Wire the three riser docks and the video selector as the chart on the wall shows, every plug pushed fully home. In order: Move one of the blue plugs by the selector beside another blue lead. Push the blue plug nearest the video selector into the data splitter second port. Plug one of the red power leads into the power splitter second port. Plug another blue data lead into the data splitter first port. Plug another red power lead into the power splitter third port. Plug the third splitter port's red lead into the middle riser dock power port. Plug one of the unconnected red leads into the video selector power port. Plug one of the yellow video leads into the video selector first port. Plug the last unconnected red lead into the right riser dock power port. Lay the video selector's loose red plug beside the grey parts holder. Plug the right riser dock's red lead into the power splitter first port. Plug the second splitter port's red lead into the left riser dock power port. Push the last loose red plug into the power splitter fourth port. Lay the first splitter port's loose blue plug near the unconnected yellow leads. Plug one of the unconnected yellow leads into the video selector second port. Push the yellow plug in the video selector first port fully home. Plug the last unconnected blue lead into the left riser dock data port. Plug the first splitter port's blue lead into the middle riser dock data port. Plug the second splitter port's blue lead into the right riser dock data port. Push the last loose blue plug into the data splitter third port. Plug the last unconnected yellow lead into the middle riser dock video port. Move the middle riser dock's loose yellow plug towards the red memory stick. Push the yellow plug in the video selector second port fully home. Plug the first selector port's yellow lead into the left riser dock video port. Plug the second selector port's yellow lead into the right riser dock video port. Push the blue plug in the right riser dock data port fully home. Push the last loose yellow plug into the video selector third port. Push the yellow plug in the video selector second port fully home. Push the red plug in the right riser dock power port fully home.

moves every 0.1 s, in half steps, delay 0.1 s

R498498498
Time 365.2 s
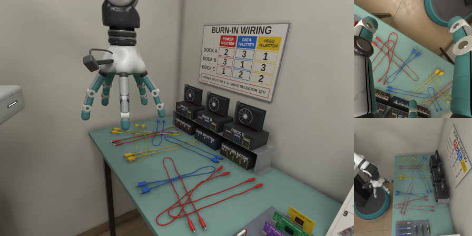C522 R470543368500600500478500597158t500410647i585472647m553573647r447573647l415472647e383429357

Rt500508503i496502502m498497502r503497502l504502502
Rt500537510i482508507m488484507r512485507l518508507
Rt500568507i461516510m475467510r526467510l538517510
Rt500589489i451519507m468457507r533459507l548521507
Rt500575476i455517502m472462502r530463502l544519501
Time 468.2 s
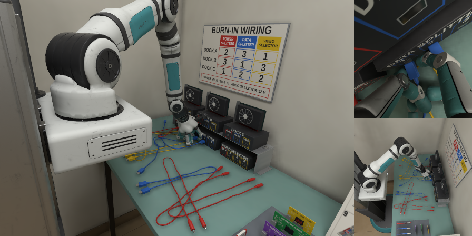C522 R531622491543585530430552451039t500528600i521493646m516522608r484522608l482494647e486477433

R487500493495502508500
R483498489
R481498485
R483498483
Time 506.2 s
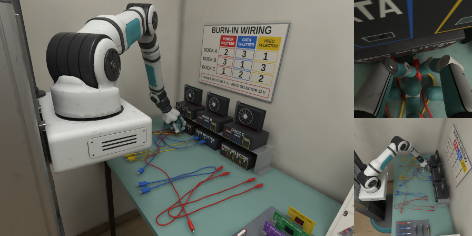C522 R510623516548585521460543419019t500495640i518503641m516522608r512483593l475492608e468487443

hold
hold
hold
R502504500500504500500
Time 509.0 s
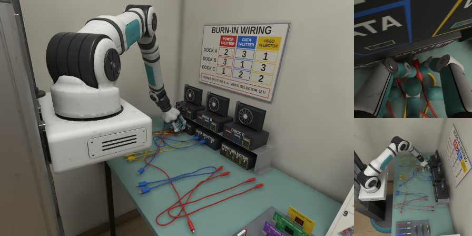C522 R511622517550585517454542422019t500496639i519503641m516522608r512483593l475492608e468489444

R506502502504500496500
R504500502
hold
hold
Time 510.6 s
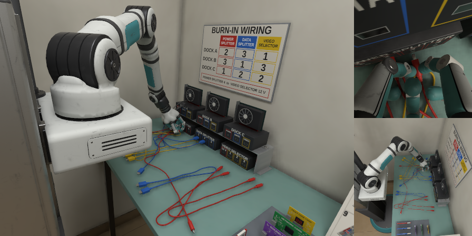C522 R511625516551585516454543422019t500495640i519502641m516522608r512483593l475492608e468491444

R504496502
R504496502
R504494502502500498500
R504490504504500498500
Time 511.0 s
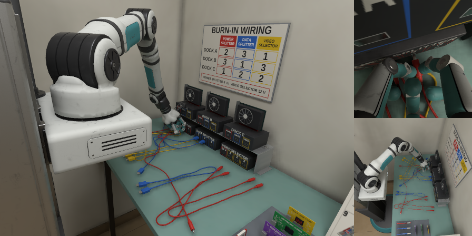C522 R511625517551585517454543422019t500496639i519503641m516522608r512483593l475492608e468491444

hold
hold
hold
R500498498500500500500
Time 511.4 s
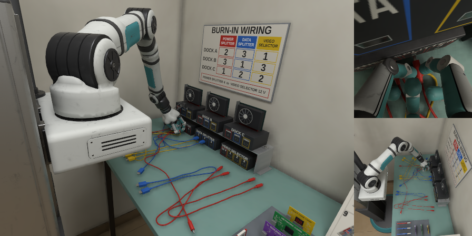C522 R511624517551584517454544423018t500497638i519504641m516522608r512483593l475492608e468491444

R498502494498500502500
R493502493
R491498491
R491496493
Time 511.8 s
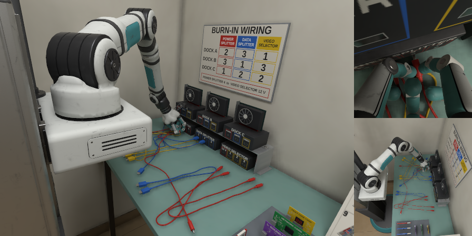C522 R511625516550585516453543423019t500495640i519502641m516522608r512483593l475492608e468490444

R496498494
hold
hold
hold
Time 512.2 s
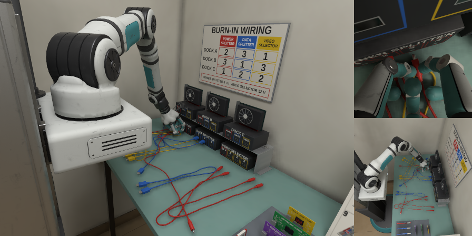C522 R510625516550585517453543423019t500495640i519502641m516522608r512483593l475492608e467490444

hold
hold
hold
R502484500
R504474504500502500500
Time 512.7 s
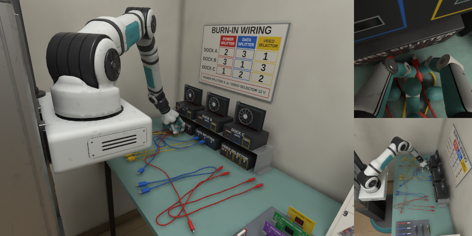C522 R510624516550585517454543423019t500495640i519502641m516522608r512483593l475492608e467490444

R506480504
R506492502
R506496502
R504498502
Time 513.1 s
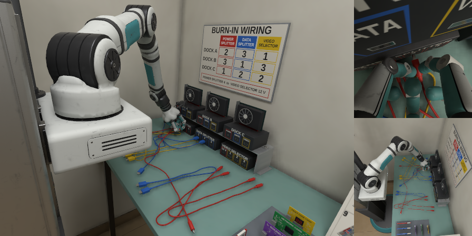C522 R511622517550585516453543423019t500496639i519502641m516522608r512483593l475492608e468489444

R506500502502500498500
R506502504504500498500
hold
R504498502
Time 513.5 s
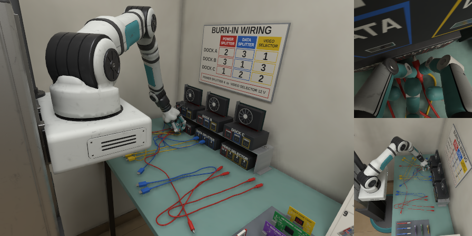C522 R511622517551584517453544423018t500497639i519504640m516522608r512483593l475492608e468490444

hold
hold
R500494498500500500500
R496490494498500502500
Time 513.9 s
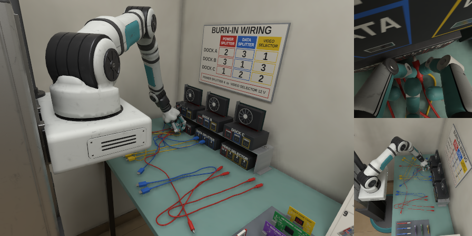C522 R511622517551584517453544423018t500497639i519503641m516522608r512483593l475492608e468489444

R493492493
R491496491
R491498493
hold
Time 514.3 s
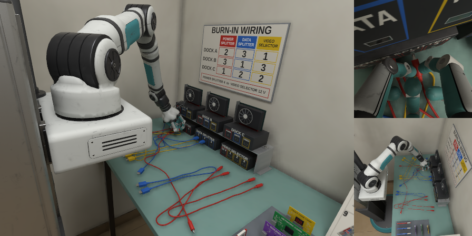C522 R510622516550585516453543423019t500495640i519502641m516522608r512483593l475492608e467488444

hold
hold
R500504496502502494500
R500510496505502488500
R500512496505502486500
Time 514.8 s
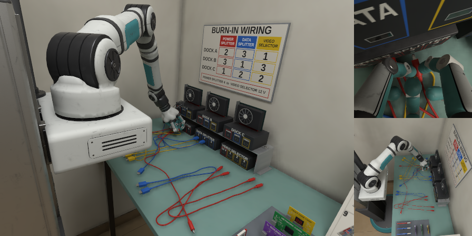C522 R510622516553583516453545424019t500495640i519502641m516522608r512483593l475492608e466490444

R500510498505502486500
R500506498
R500502498502500496500
hold
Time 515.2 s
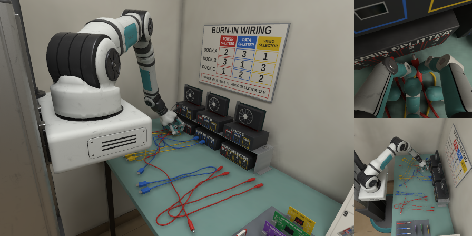C522 R510625516560578518456550425019t500495640i519502641m516522608r512483593l475492608e464493446

hold
hold
hold
R504496500502500498500
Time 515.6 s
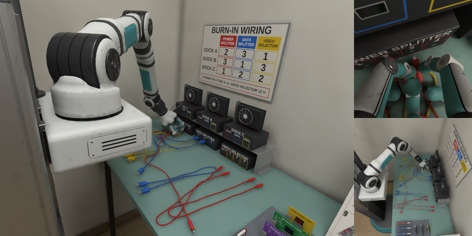C522 R510625516560578518457551425019t500495640i519502641m516522608r512483593l475492608e464493446

R508496503504498496500
R506498504
R504498502
R504494502
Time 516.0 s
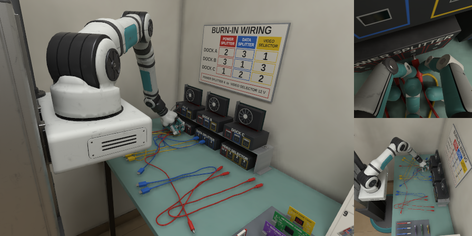C522 R511624517561576519458552426019t500496639i519502641m516522608r512483593l475492608e464494446

R506490502
hold
hold
hold
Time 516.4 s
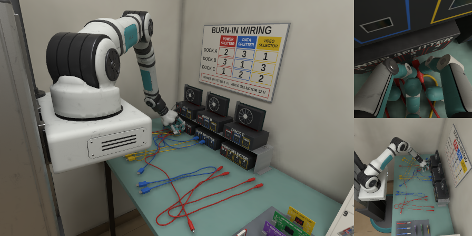C522 R512624517561577519458552426018t500497638i519502641m516522608r512483593l475492608e465493446

hold
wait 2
R498498498
R494502494
R491502491500500500500
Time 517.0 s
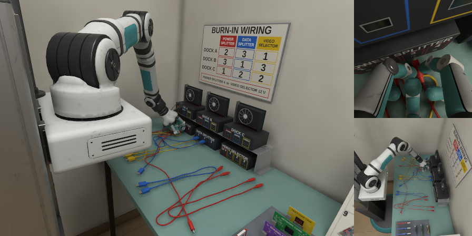C522 R512624517561576519458552426018t500497639i519502641m516522608r512483593l475492608e464493446

R489500491
R491498493
hold
hold
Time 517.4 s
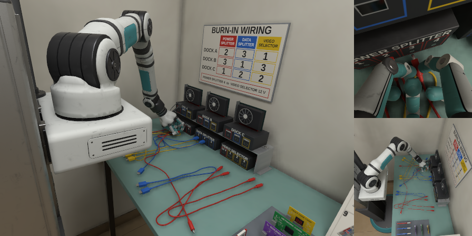C522 R510624516561577519458552426019t500496639i519501642m516522608r512483593l475492608e464493446

hold
hold
hold
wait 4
R504494500500508502500
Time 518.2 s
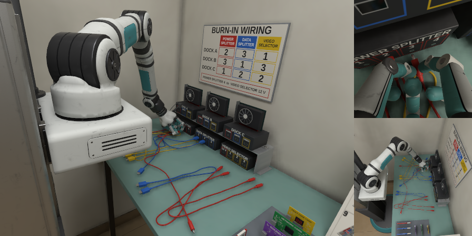C522 R510624516561577519458552426019t500496639i519501642m516522608r512483593l475492608e464493446

R506494504498514504500
R506496504
R506496502
R504496502
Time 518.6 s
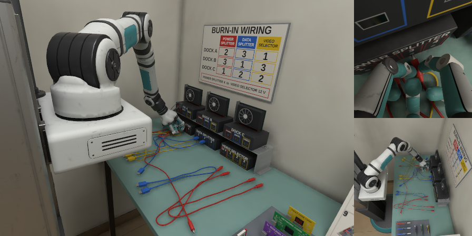C522 R511624517561578515453551428019t500496639i519501642m516522608r512483593l475492608e464494446

R504496502
R504496502502500498500
R506494502
R504494502
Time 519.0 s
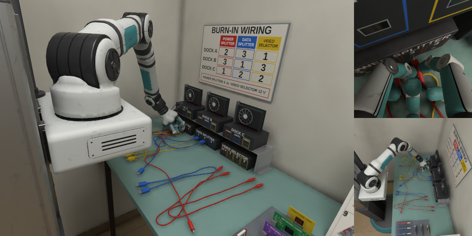C522 R512624517561577515453551428018t500497639i520502641m516522608r512483593l475492608e464494446

hold
R502496502502500500500
hold
R502496500
